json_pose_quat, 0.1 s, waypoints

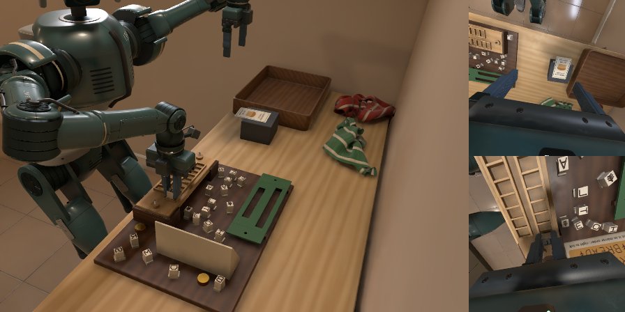R 375 -148 88, 0 0 -100, 100 0 0, 17. L 356 278 335, 0 0 -100, 0 100 0, 110. Base. Camera 781 -811 715, -29 78 -55, 92 38 6
{"right": {"position": [0.375, -0.148, 0.088], "rotation": [0.001, -0.708, -0.706, -0.002], "gripper": 0.017}, "left": {"position": [0.356, 0.278, 0.335], "rotation": [0.000, 0.000, -1.000, 0.000], "gripper": 0.110}, "base": [0.000, 0.000, 0.000]}

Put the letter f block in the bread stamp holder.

{"right": {"position": [0.375, -0.148, 0.087], "rotation": [0.000, -0.708, -0.706, 0.000], "gripper": 0.027}, "left": {"position": [0.356, 0.277, 0.335]}, "base": [0.000, -0.001, 0.000]}
